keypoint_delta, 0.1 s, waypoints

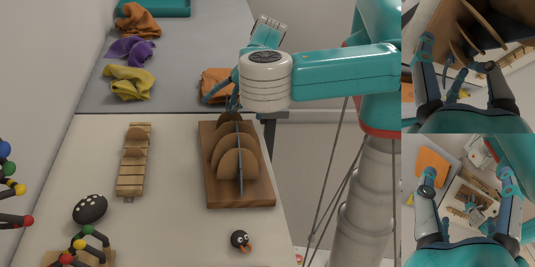R 293 242 1147, 0 100 0, -18 0 -98, 126, tips 0 -73 123, 72 0 123, 0 72 123, -72 0 123. L 86 562 1000, -35 94 -1, 6 1 -100, 4, tips 0 10 122, 75 0 122, 0 -8 123, -76 0 122. Camera 682, 0 54 84, 100 -1 0

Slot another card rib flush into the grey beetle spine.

R500500500 L501496501501500493500500505t500502500i513500493m500496500r486500492
